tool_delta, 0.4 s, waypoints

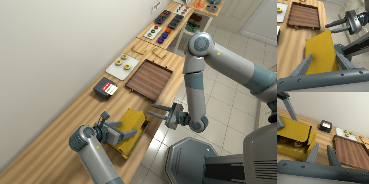R 104 687 287, -74 50 45, 45 -14 88, 34. L -35 663 173, 54 77 35, 80 -34 -49, 93. Base. Camera 810, 3 86 51, 100 -4 0

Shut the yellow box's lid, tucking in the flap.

R536520577503493440500 L483505523523500517499 B500500500
